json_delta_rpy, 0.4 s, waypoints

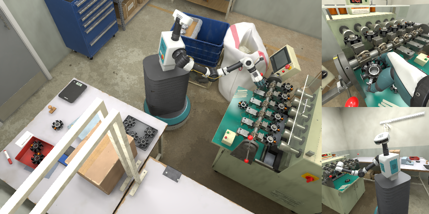R 684 -470 948, 60 -15 -78, -16 -99 7, 81, tips 15 -1 125, 21 95 125, 4 95 125, -12 90 122, -28 90 109. Base. Camera -479 -1375 2469, 15 51 -85, 96 -28 0

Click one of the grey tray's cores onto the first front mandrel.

{"arm": {"position": {"x": -1.7, "y": 0.5, "z": 5.6}, "rotation": {"roll": 0.2, "pitch": 0.3, "yaw": 0.6}, "grip": 0.68, "thumb": {"thumb_x": 4.2, "thumb_y": 61.4, "thumb_z": -14.2}, "index": {"index_x": -1.3, "index_y": -33.1, "index_z": -2.2}, "middle": {"middle_x": 1.0, "middle_y": -19.8, "middle_z": -2.1}, "ring": {"ring_x": -0.1, "ring_y": -0.2, "ring_z": 0.0}, "little": {"little_x": -0.2, "little_y": 1.4, "little_z": -0.1}}}
